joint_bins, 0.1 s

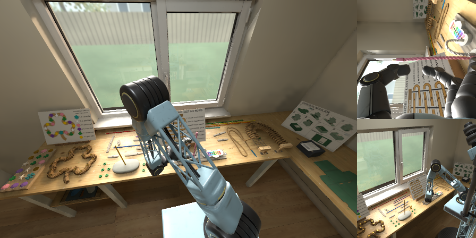R joints -37 44 0 136 -80 88 2, 521 11 245, 47 -88 -4, 2 5 -100, 28, tips 0 -26 157, 30 125 157, 0 24 160, -30 125 157. Torso joints 505. Base. Camera 24 188 906, 75 -14 -65, -19 -98 0

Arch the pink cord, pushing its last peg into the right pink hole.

125 124 126 129 130 128 159 46 128 128 128 128 128 128 128 128 128 128 128 128 128 128 128 128
